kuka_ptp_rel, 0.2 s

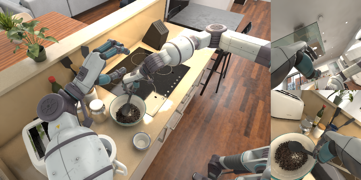R joints 93 28 -88 100 -129 62 -124, 726 82 125, 0 5 -100, 91 41 2, 0, tips 22 51 151, 30 64 152, 5 69 154. L joints 83 64 -58 90 7 70 105, 618 255 522, -17 -94 -29, -6 31 -95, 47, tips 21 -24 153, 30 -91 154, 6 -91 155. Torso joints 541. Camera 328 578 861, 39 -54 -75, -81 -59 0

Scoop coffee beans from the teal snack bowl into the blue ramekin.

R: PTP_REL {A1 0.54, A2 0.06, A3 0.26, A4 0.28, A5 0.56, A6 0.48, A7 -0.08}
L: PTP_REL {A1 -1.54, A2 1.22, A3 0.45, A4 2.40, A5 0.66, A6 -2.67, A7 -2.21}
L: GRIP(48.8)
L: SET_thumb({thumb_x -0.1, thumb_y 2.1, thumb_z 0.0})
L: SET_index({index_x 0.0, index_y -2.0, index_z 0.0})
L: SET_middle({middle_x 0.5, middle_y -1.9, middle_z 0.2})
